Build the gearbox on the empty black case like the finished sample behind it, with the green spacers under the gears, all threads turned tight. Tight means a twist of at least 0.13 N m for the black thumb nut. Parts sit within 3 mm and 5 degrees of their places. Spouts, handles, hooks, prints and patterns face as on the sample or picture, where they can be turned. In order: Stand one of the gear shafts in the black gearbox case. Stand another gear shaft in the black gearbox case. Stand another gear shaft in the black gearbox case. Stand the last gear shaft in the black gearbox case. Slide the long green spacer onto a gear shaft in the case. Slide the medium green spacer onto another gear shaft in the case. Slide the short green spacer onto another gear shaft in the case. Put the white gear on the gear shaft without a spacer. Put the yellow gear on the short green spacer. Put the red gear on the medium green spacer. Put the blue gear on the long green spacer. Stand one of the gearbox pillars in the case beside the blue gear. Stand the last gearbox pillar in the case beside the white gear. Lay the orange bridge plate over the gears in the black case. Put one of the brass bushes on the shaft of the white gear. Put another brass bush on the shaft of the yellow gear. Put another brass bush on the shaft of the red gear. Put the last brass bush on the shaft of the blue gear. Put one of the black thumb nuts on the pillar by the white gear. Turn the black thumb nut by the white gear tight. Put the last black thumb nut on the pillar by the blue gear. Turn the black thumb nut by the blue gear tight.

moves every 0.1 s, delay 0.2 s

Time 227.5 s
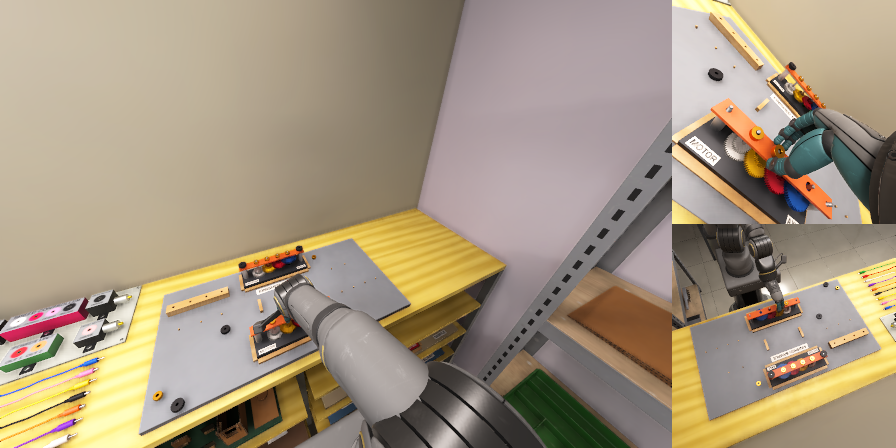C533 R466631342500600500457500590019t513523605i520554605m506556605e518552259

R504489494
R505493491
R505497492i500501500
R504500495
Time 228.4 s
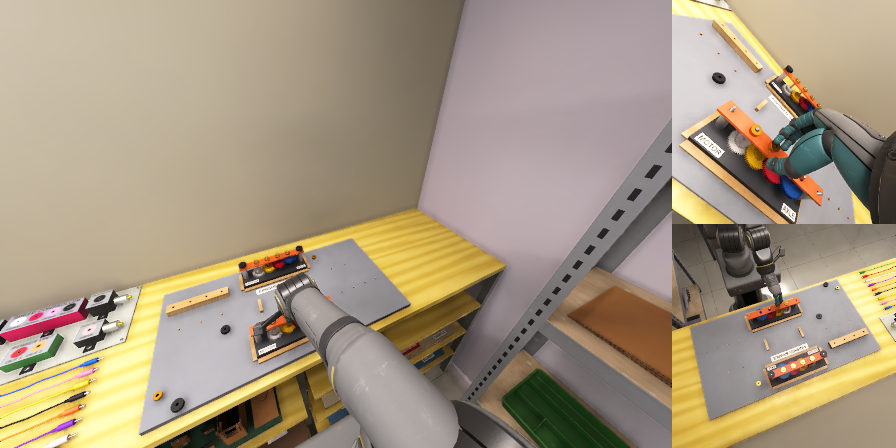C533 R468627338500600500457500590020t513523605i520556605m506556605e521553254

R500507501
R500507501
R500507501
R500508500
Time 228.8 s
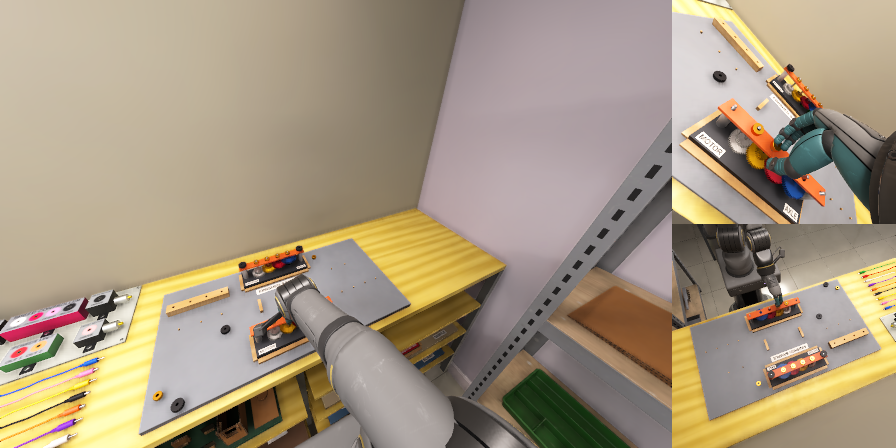C533 R468629339500600500458500591020t513523605i520555605m506555605e520553254

R500509500
R501510500m500501501
R501511500
R501512500
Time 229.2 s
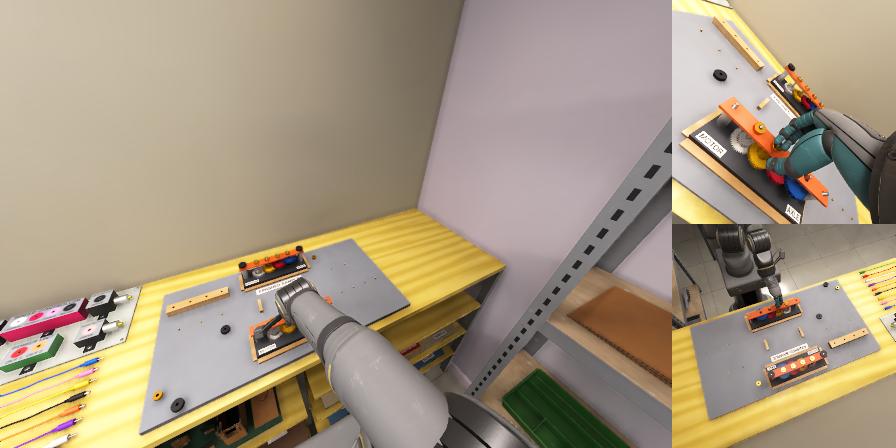C533 R467630339500600501458499591019t513523605i520555605m505555604e520553255

R501513500i501502502m500502502
Ri501503502m500503502
R501512499i501504502m500504502
Ri501505502m500505502
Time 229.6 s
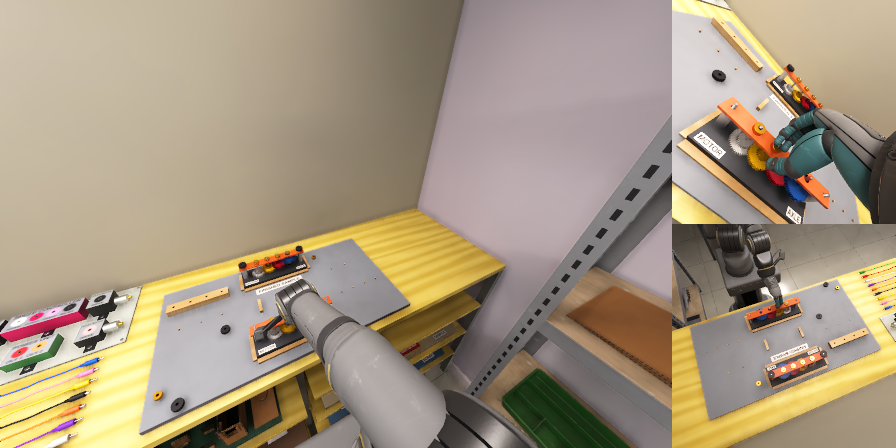C533 R467631339499600502458498590017t513523605i520553604m505553604e519553256

Ri501506502m500506502
R502511499t500498499i501508502m500508502
R501503499t500496499i501511502m500511502
R500495498t500496500i501512502m500512502
R495488497i501512502m500511502
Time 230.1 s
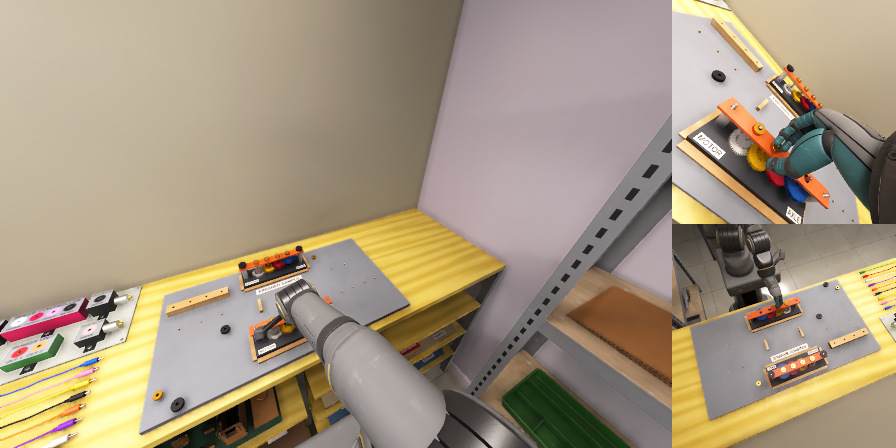C533 R467630339499600502458498591020t513522604i520554604m505555604e520553255

R487484494i501509501
R477486488i500498499m500497499
R468493483i499494499m500494499
R457498477m500494499
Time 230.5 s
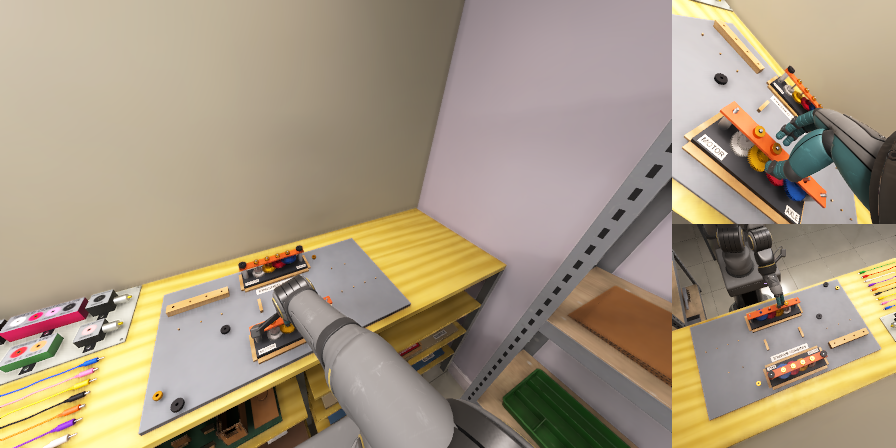C533 R465627337500600500458500591035t512519605i521566607m505566606e520554253

R449501473
R444504471
R442507470e477500511
R442511470e472502511
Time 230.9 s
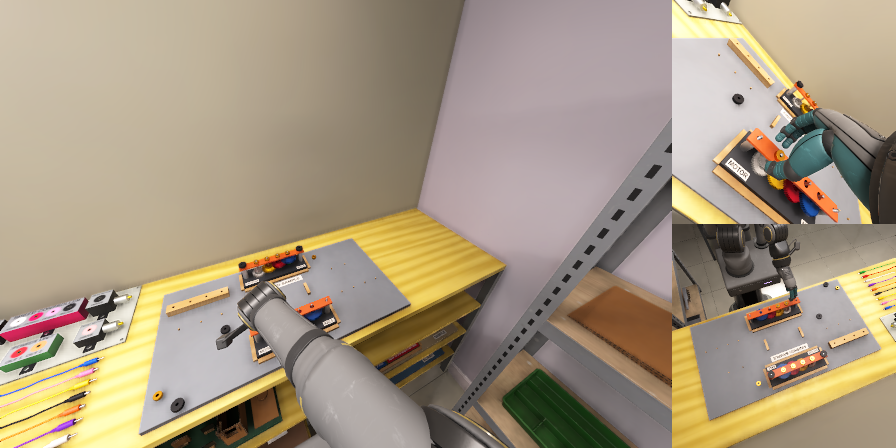C533 R448626328501600500458500591029t512519605i520560606m505560605e515554254

R442514469e465506504
R442516469500499501500
R443517469
R443519469
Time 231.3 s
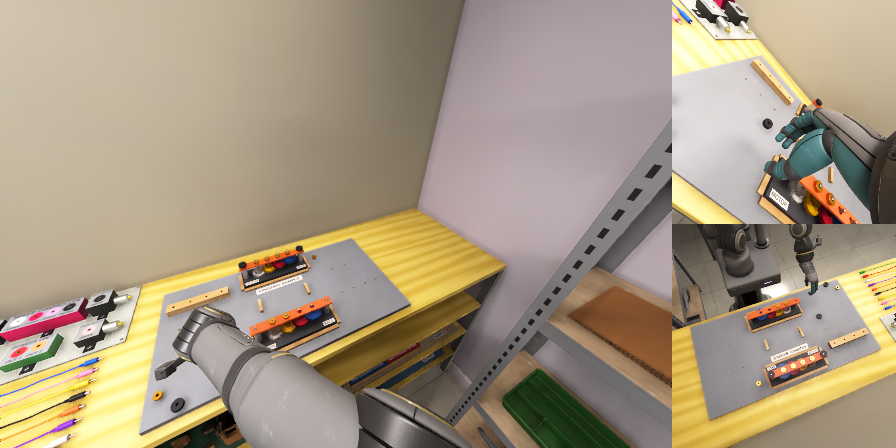C533 R430629319500600500458500591029t512519605i520560606m505560605e504555256

R445519469
R450518472
R458515477
R470512483
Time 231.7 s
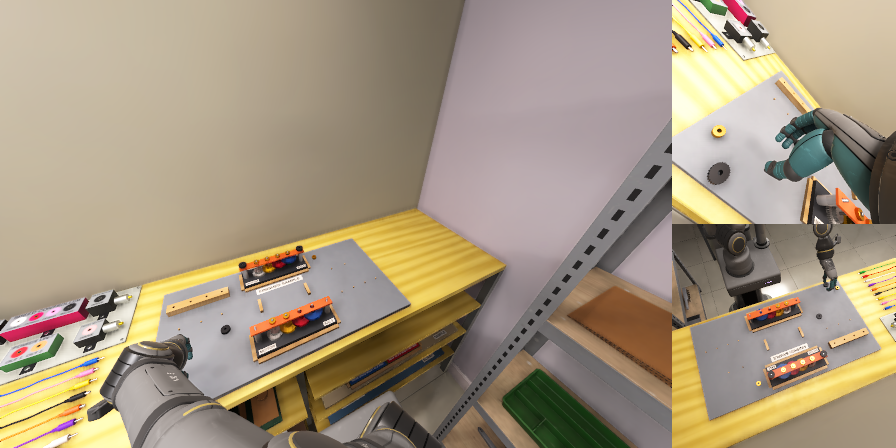C533 R409636308500600501458500591029t512519605i520560606m505560605e488564251

R480510489
R490507494
hold
hold
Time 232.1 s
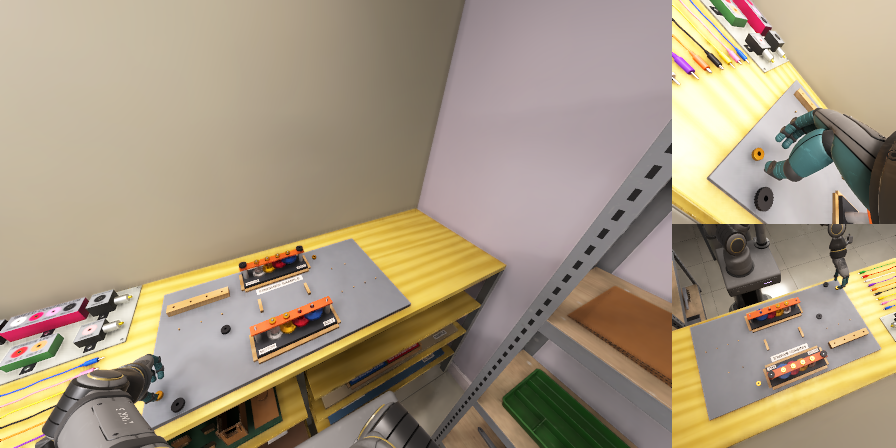C533 R400640303500600500457500590029t512519605i520560606m505560605e482570249

hold
R500507501499500500500
R500515501
R500520501
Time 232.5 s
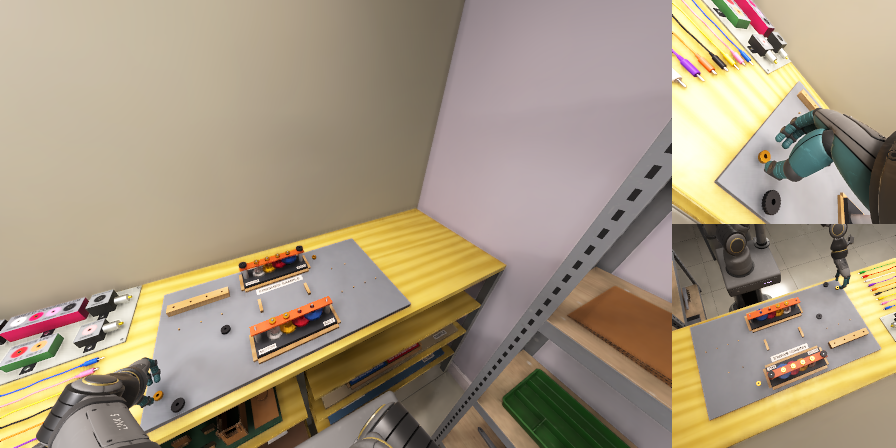C533 R399641303500600500457500590029t512519605i520560606m505560605e481570249

R500520501
R501513501
hold
hold
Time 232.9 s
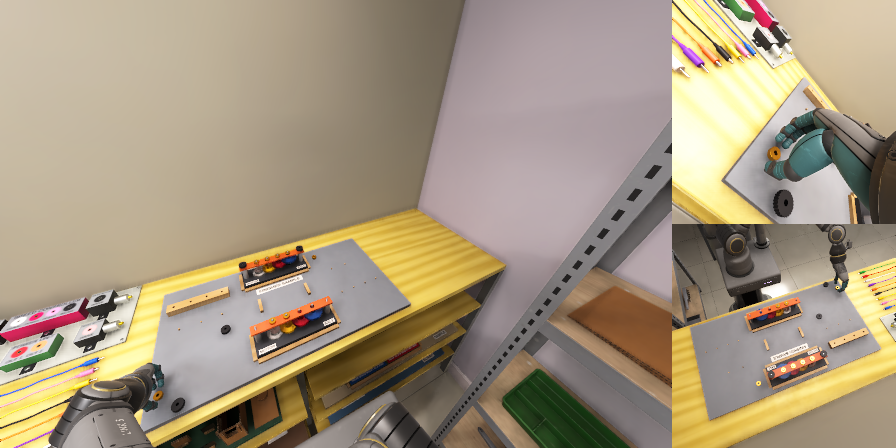C533 R399647303500600500457500590029t512519605i520560606m505560605e479573248

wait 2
Rt500505500i500494500m500495500
hold
Rt500505500i500494500m500495500
Rt500505500i500494500m500495500
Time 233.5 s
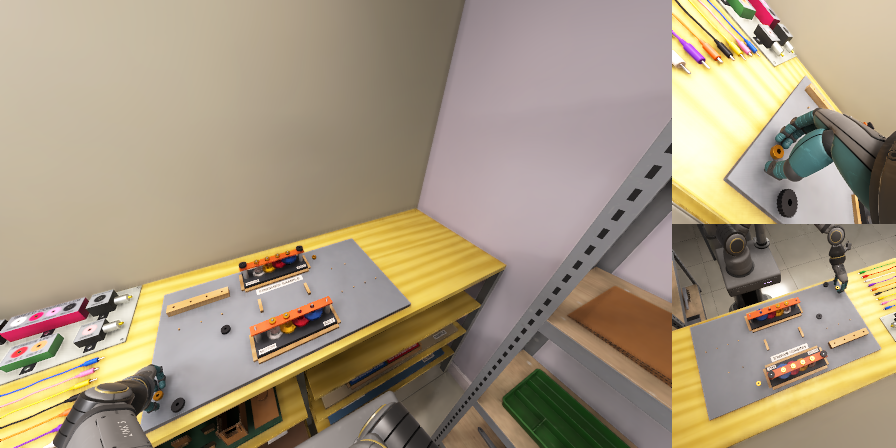C533 R399648303500600500457500590022t513522605i520556606m505557605e479573248

Rt500504500i500494500m500495500
Rt500505500i500494500m500495500
Rt500501500i500497500m500494500
Rt500504499i500497499m500499499
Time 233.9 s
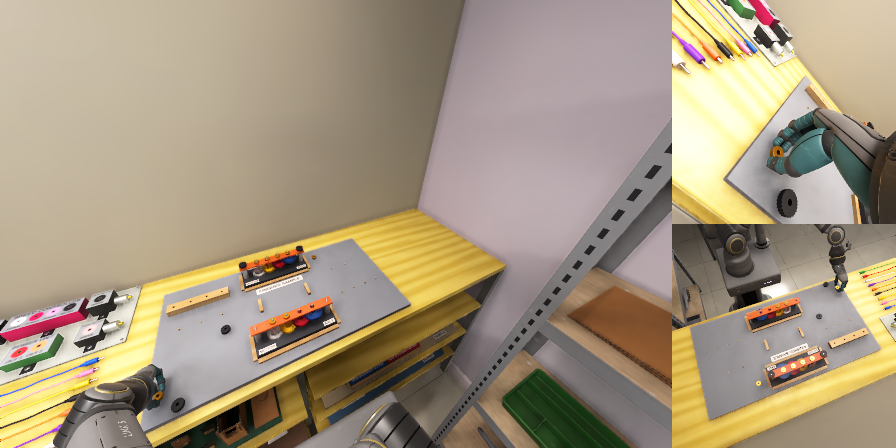C533 R399648303500600500457500590014t513525605i520551606m505552606e479573248

Rt501508497i499496498m500498498
Ri499497498
Rt500506498i500498499
hold
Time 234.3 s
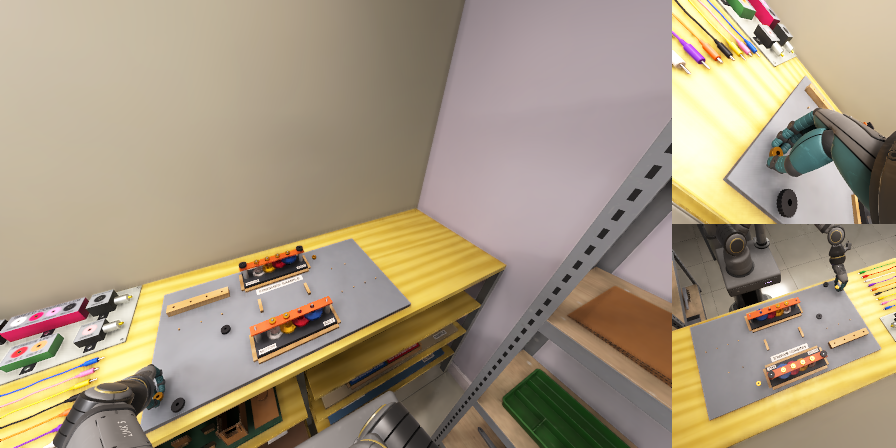C533 R399648302500600500457500590011t513527604i520549605m505551605e479573248

R501496502
R501489502i499497499
R505485504
R511484507
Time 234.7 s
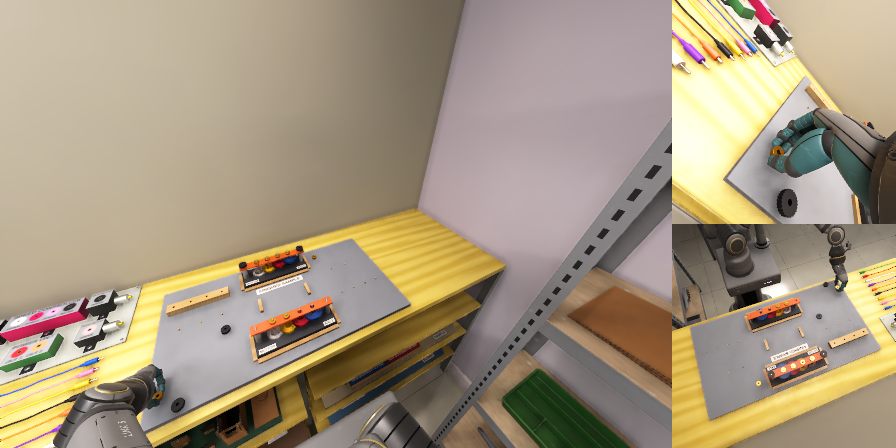C533 R399647303500600500457500590011t513527604i521549605m505551605e480572248

R521485513e517483507
R531483519
R540481525
R548479529m500497499
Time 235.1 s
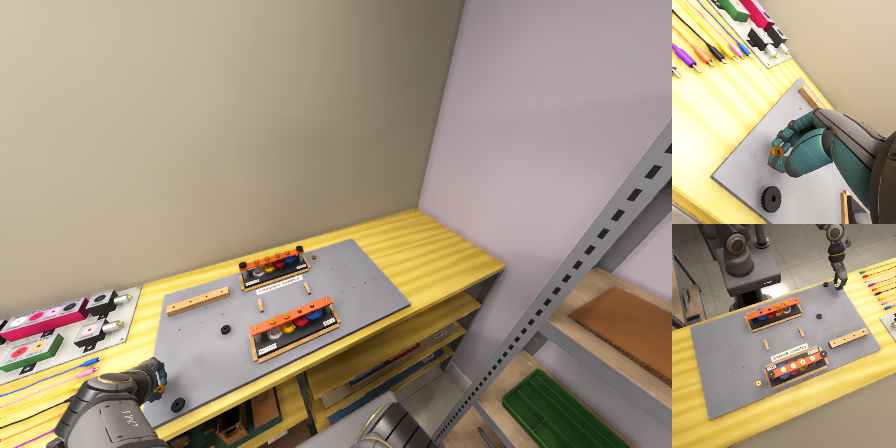C533 R405641306500600500457500590011t513527604i520549605m505551605e485567250

R552478531t501506499i499496499
R554477533
R555477533
R555478533
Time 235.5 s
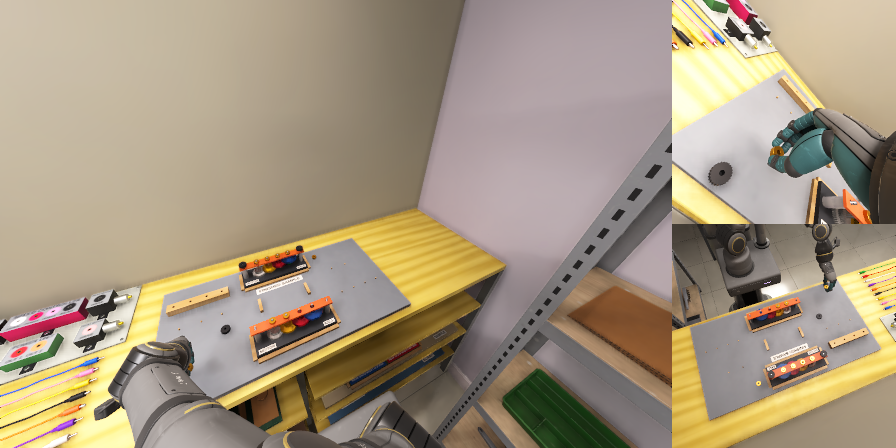C533 R420634315499600500457500590011t513527604i520549605m505551605e498558255

R556481533
R556484533
R556488534
R557492534
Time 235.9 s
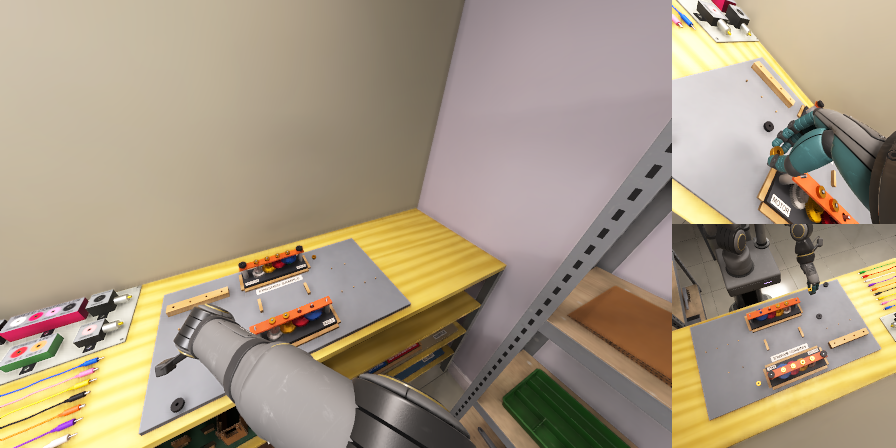C533 R439627325500600499457501590011t513527605i520549605m505551605e513553259

R557495535
R556498534
R551499531
R543500526
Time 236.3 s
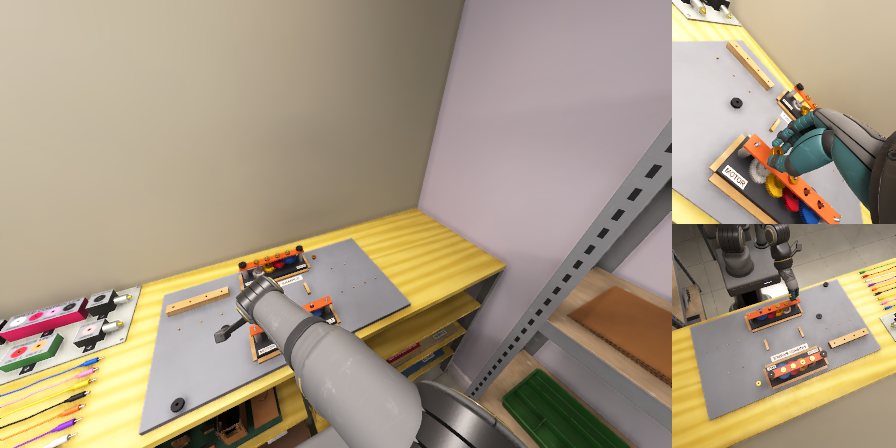C533 R458625337500600499457501590011t513527605i520549605m505551605e519553256

R532501519
R522505513
R513506508
hold
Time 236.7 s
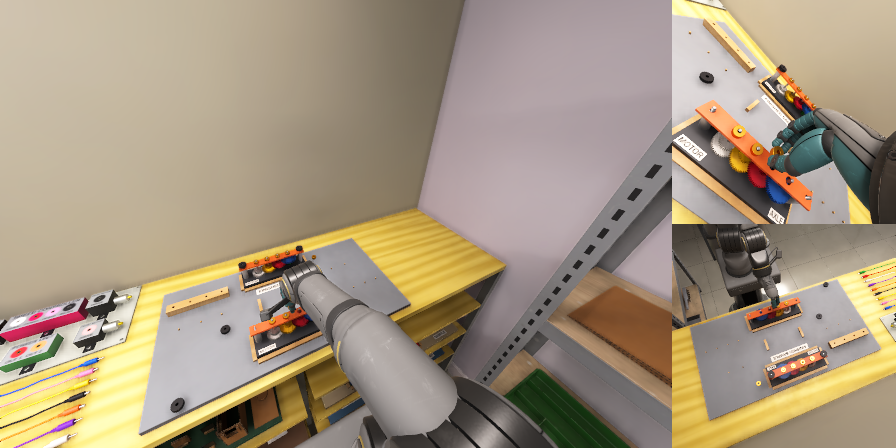C533 R472625345500600499457500590011t513527605i520549605m505551605e521552258

hold
hold
hold
R500503502
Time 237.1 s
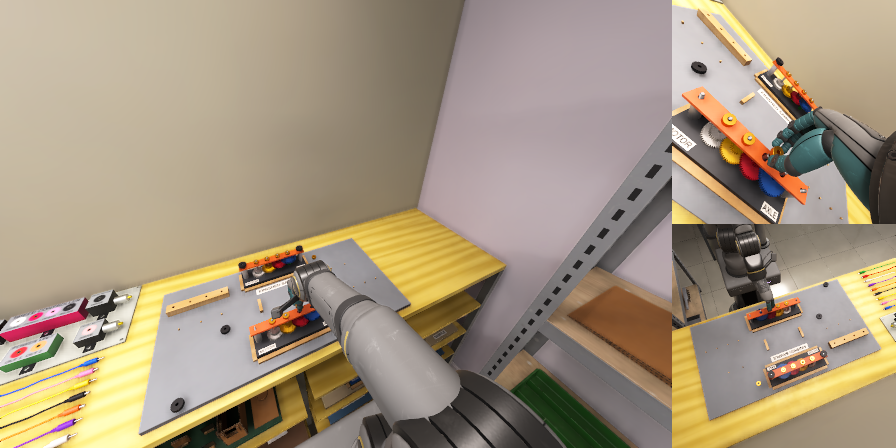C533 R474626346500600499457500590011t513527605i520549605m505551605e522552258

R499507502t500507498
R499509502
R500508501
R500505500
hold
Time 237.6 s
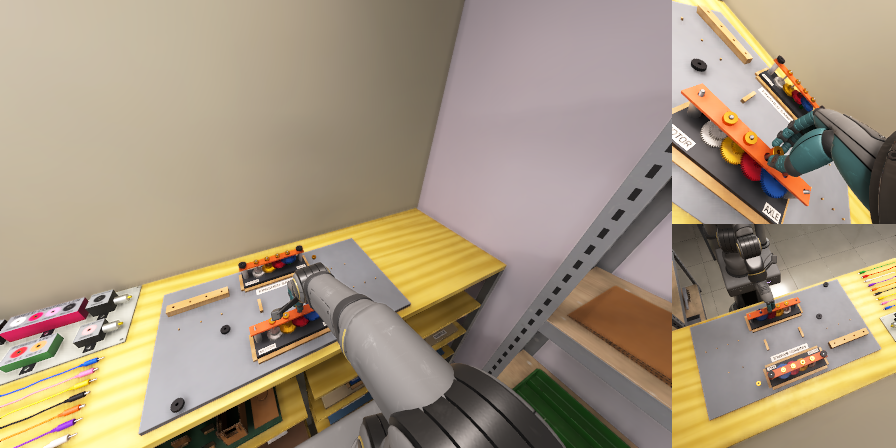C533 R474629346500600500457500590011t513527604i520549605m505551605e521552260

R500501501
hold
hold
R501502501
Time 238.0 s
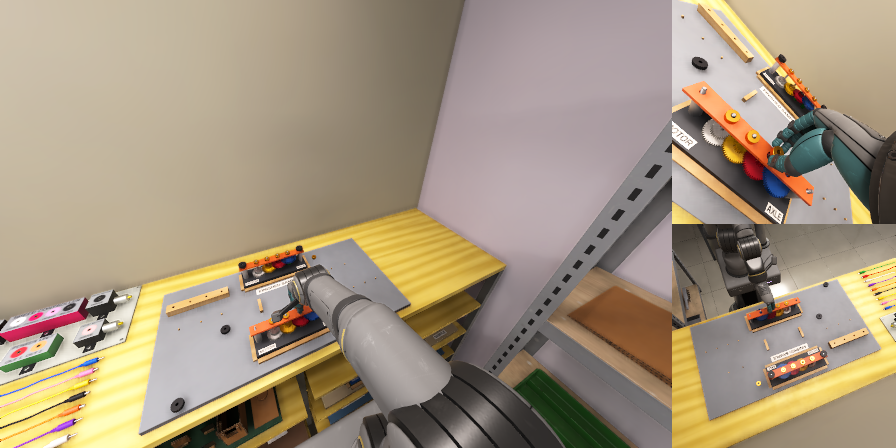C533 R474630346500600499457500590011t513527604i520549606m505551605e521552260

R501504501
R501506501
R500505501
R500504501
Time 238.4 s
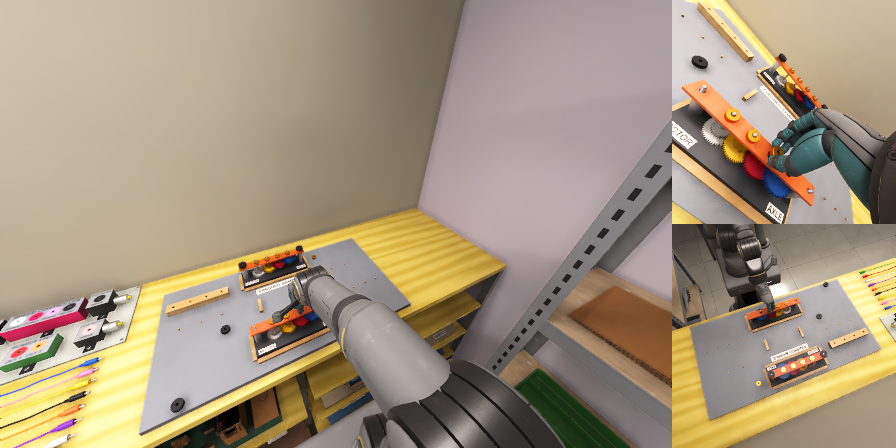C533 R474631346500600499457500590011t513527604i520549606m505551605e521552260

hold
hold
hold
Rt500505499i499497499m500498499
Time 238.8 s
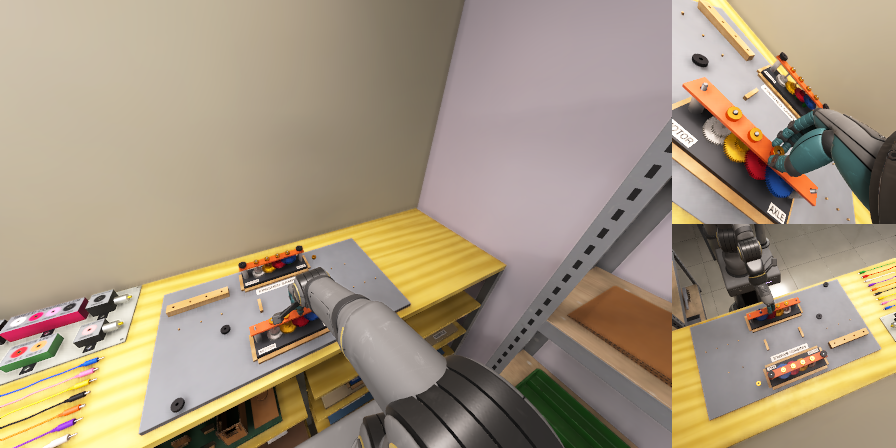C533 R474632346500600500457500590011t513527604i520549605m505551605e521552261

Rt500502500i500499500m500499500
Rt500499500i500501500m500501500
Rt500499500i500502500m500502500
Rt500498500i500502500m500502500
Rt500498500i500503500m500503500
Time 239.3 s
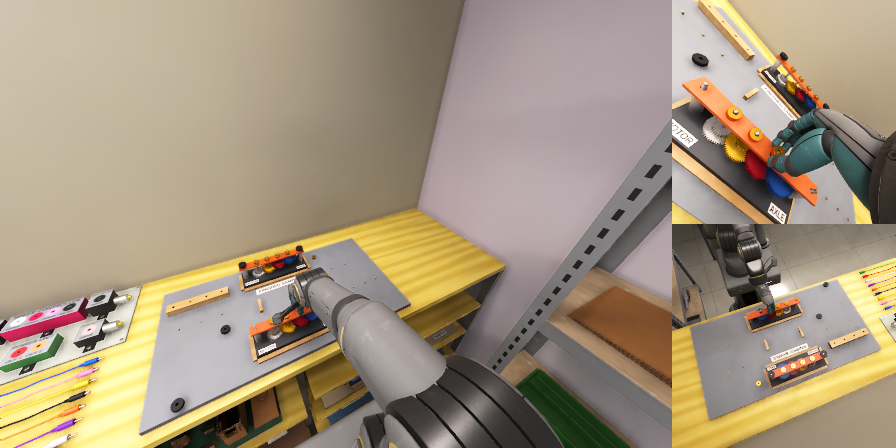C533 R474632346500600499457500590014t513525605i520551606m505552605e521552261

Rt500497500i500504500m500503500
Rt500498500i500504500m500502500
Ri500504500
hold
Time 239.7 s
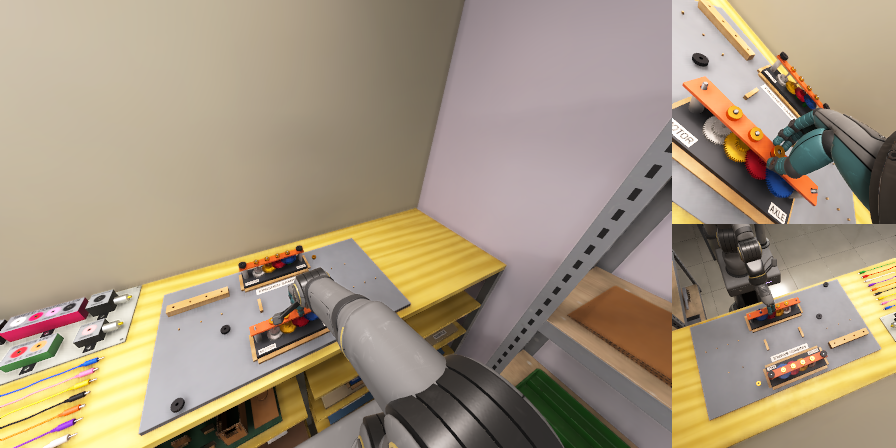C533 R474632346500600499457500590020t512523605i520554605m505555605e521552261

Ri500501500
hold
R500498500
R500494500
R501489500
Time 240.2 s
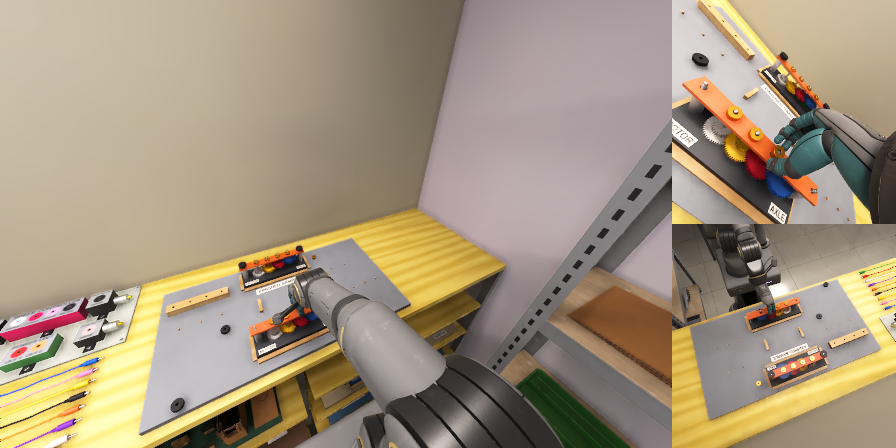C533 R474632346500600499457500590021t512523605i520556605m505555605e521552261

R502487498
R504489495
R506493492
R507497491
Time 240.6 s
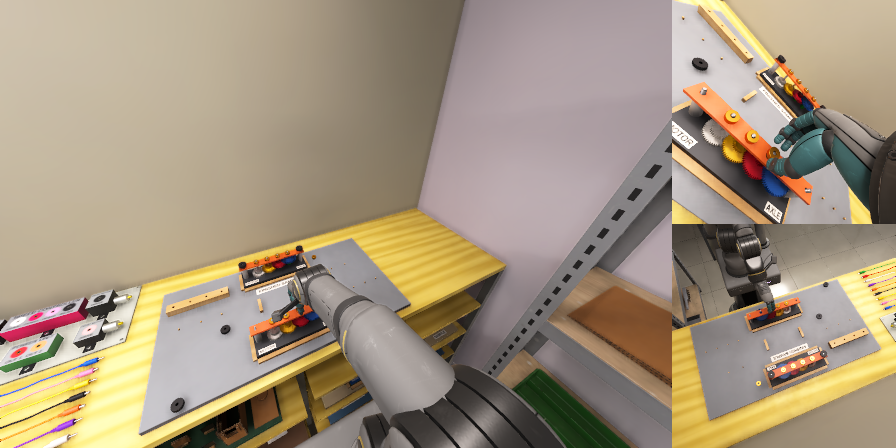C533 R475628345500600500457500590021t512523605i520556605m505555605e522552258

R505499493
hold
R501500500500500500500
hold
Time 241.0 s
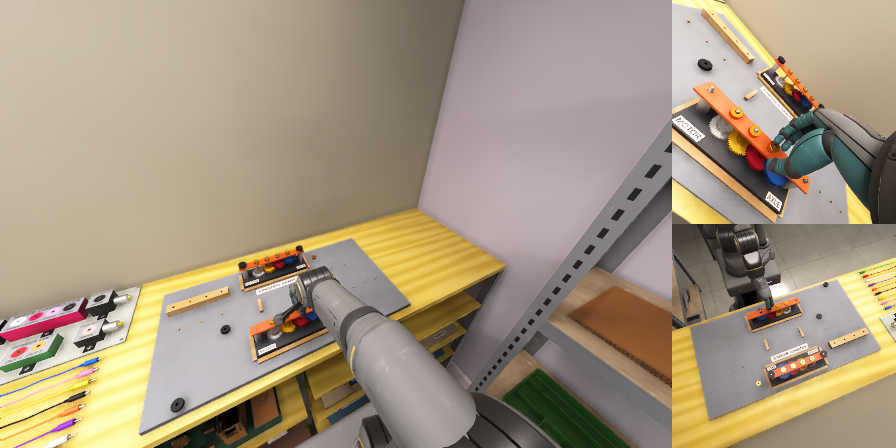C533 R476627342500600500457500590021t512523605i520556605m505555605e523553254

hold
R500502501
R500505501
R500507501
R500507501
R500507501
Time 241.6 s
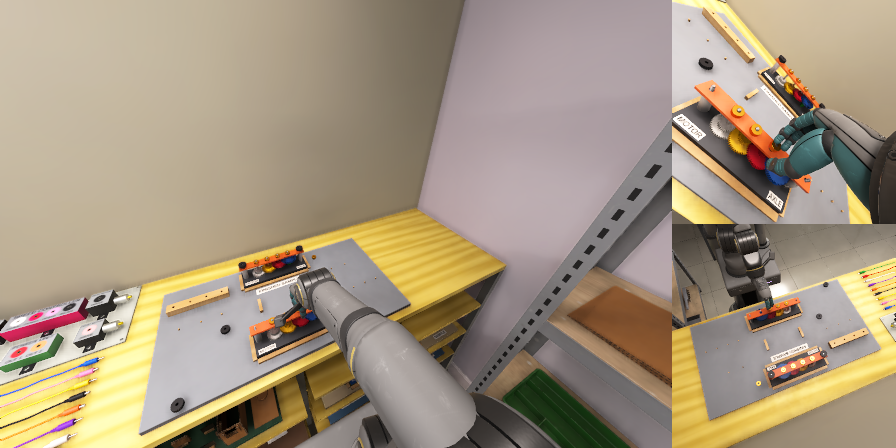C533 R476629342500600500457500590021t512523605i520556605m505555605e523553255

R500508500
R501510500m500501501
R501511500
R501511501m500502501
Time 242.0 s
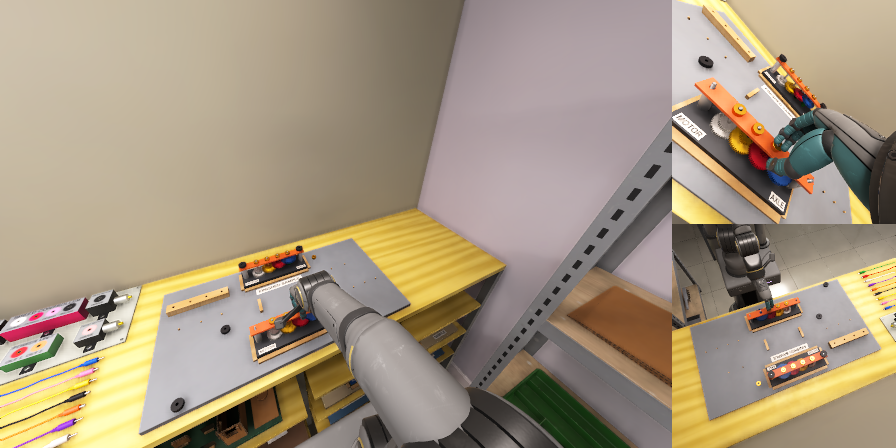C533 R476630343499600501457499590020t512523605i520555605m505554605e522553256

R501513500
hold
Rm501504502
Ri500503502m501505502
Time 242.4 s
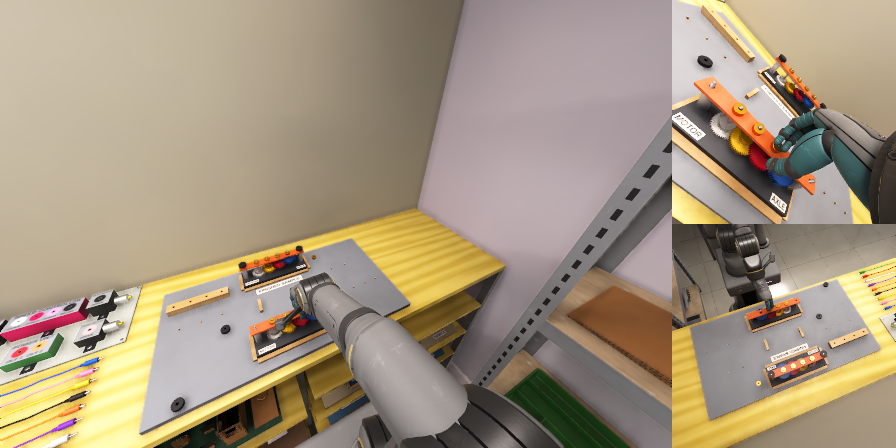C533 R476631343498600502457498590018t512523605i520553604m505553604e522553257

Ri500504502
Rm501506503
R501511499t500498500i501508502m500509503
R502503499t500497500i501510502m500511503
R502495501i501511502m500512502
R501488507i501511502m500511502
R500484516m500508501
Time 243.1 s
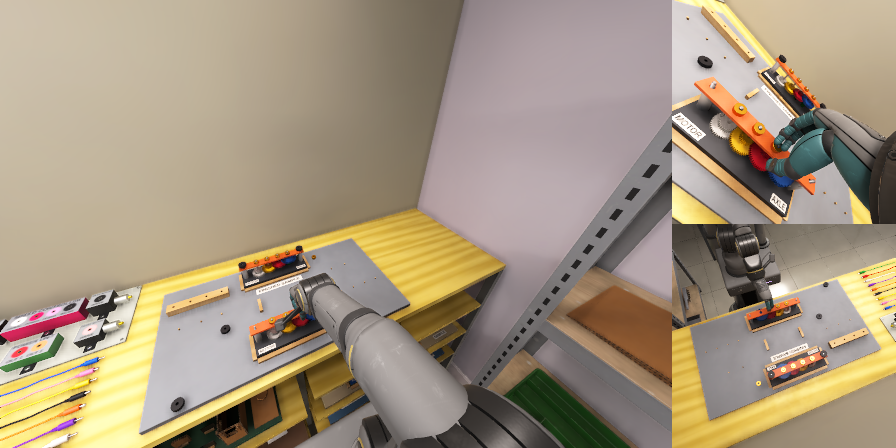C533 R476630343499600501457499590024t512521605i520556605m506557605e522553256

R501487526i500498499m500498499
R501493537i499495499m500494499
R502498549
R502499559
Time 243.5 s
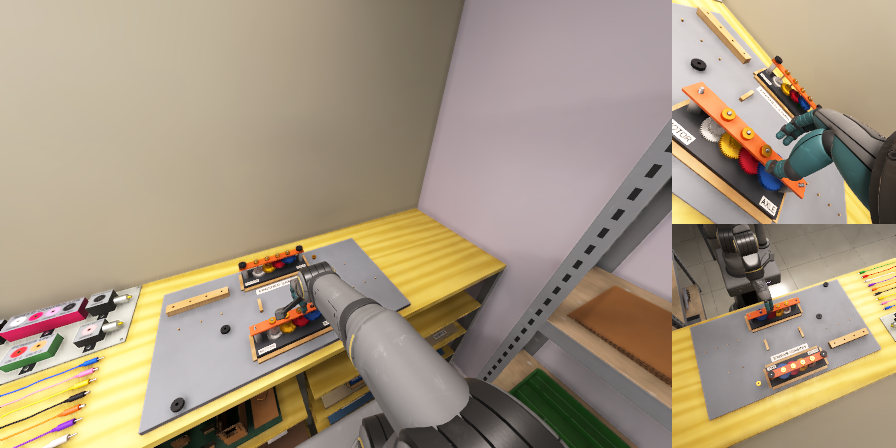C533 R476626348500600500457500590032t512520605i521563606m506565606e522552261

R502500564i500499500
R502500566m500499500
R502500567
R502500567
